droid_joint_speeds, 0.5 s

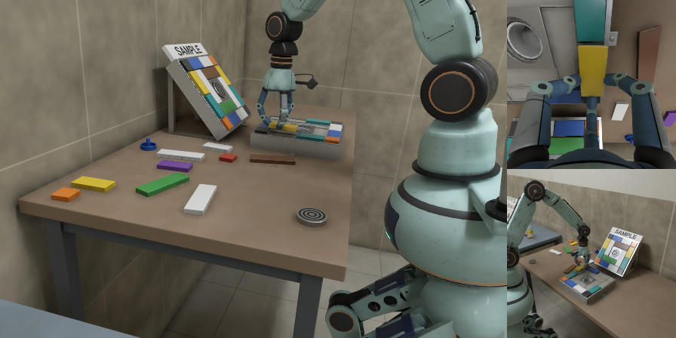R joints 25 14 116 6 41 -89, 363 -178 77, -1 0 -100, 51 86 0, 34, tips 0 -25 147, 24 15 146, -19 12 145. Torso joints 214. Base. Camera 165 847 328, 23 -91 -36, -96 -26 6

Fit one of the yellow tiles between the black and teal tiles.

[0.07, -0.06, 0.16, 0.24, -0.25, -0.33, 0.86, 0.000, 0.000, 0.000, 0.000, -0.003, -0.002, 0.000, 0.000, 0.000, 0.000, 0.000, 0.000, 0.000]
